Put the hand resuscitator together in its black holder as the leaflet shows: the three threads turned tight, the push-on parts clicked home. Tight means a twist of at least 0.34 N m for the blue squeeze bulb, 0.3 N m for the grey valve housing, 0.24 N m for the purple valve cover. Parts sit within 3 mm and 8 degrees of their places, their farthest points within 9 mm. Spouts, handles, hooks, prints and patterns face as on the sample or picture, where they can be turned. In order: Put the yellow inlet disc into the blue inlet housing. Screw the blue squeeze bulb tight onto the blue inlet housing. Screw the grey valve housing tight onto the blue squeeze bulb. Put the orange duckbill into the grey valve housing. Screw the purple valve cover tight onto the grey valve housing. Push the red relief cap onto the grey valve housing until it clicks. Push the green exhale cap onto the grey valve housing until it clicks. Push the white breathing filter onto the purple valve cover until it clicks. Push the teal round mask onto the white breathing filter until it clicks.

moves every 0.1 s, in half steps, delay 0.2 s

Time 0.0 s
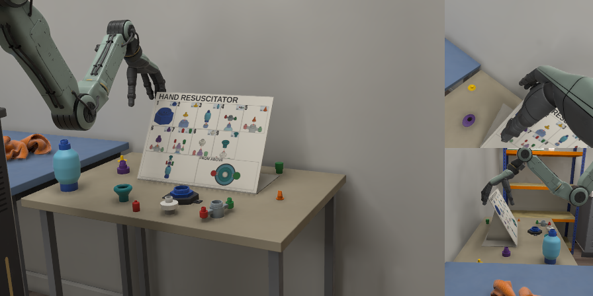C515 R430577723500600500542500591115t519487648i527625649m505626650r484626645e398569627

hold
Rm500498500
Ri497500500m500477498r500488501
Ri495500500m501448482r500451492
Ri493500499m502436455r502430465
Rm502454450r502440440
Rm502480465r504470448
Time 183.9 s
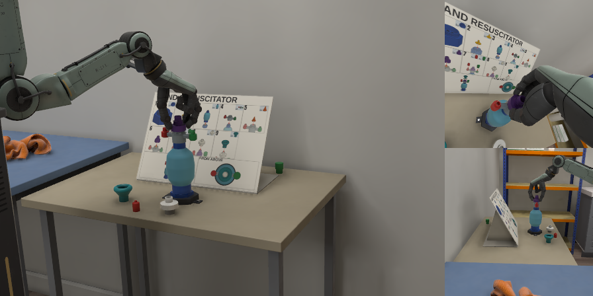C515 R466583644499600502591500542034t520529648i531581650m508583649r486551567e377549573

R501504498498562499500
R501502498497566501500
R502504501499570502500
R502504501500576500500
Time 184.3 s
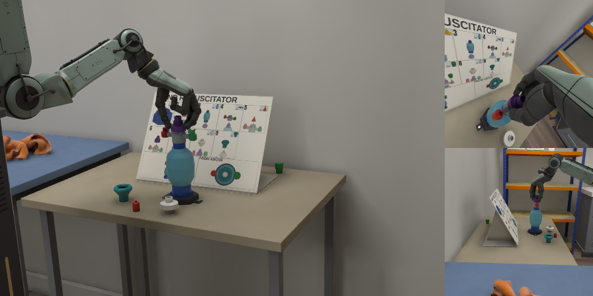C515 R466583644500600502600500495034t520529648i531581650m508583649r486551567e381549577

R500504500497580501500t502523494m500489497
R500504500497572501500t501510498i499494499m500495499
R500502500499558502500t500499500i500501500m499500500
R500502500499536502500m500501500
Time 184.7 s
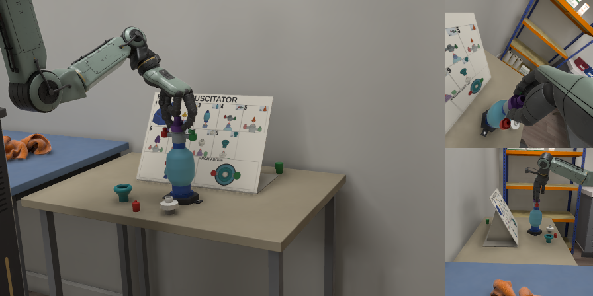C515 R466583644502600502578499438035t520528648i531581650m508583650r486551567e389547589

Ri500501500
R499502497499502502500t501500500i500501500m500501500
Rt501499500i500502500m500502500
R500500500t500496500i500506500m500505500r500499502
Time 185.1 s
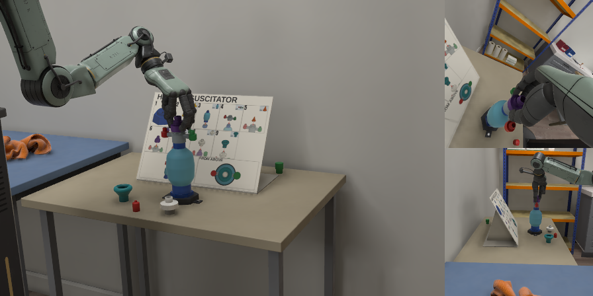C515 R466583644502600501571500429038t520526649i532583650m508585650r486551567e392546593

Rt500496500i499506500m500504500r500498506
Ri499504500r500497509
Rt499500500i499501500m501500500r500498508
R497496501500484500500t500498500i500502500m501502500r500499506
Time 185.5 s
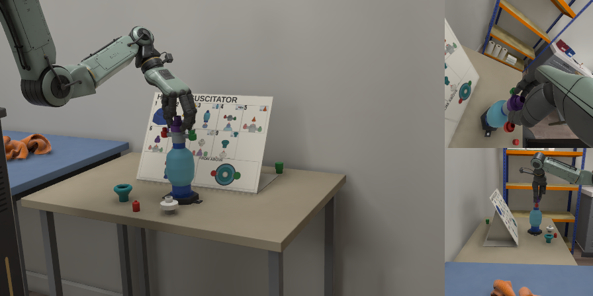C515 R466583644502600501571500429048t520522649i531589650m508589650r486549574e392546593

R496492502499464502500t500499500
R496490502499444502500m500502500r500500502
R498492499499428502500
R499496497500422500500
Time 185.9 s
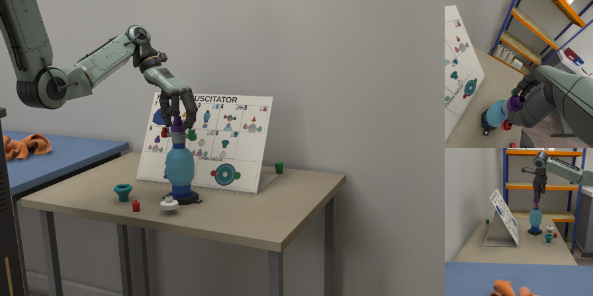C515 R466582644500600501586500449050t520521649i531591650m509591650r487548579e389547588

R499498497501426498500
R500500500501430498500
R500500500501432498500
R500500500501436498500
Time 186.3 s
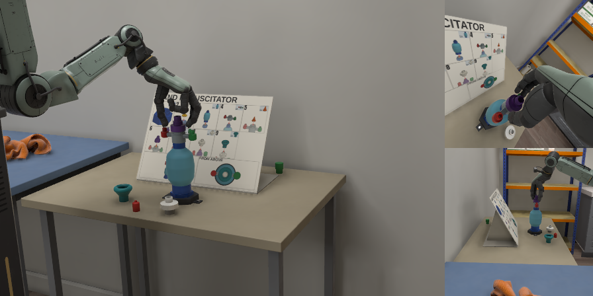C515 R465581644499600500600501504051t520521649i531591650m508591650r486548579e381549577

R500500500502440501500
R501500498502440501500
R501500498501440498500
R501500498501440498500
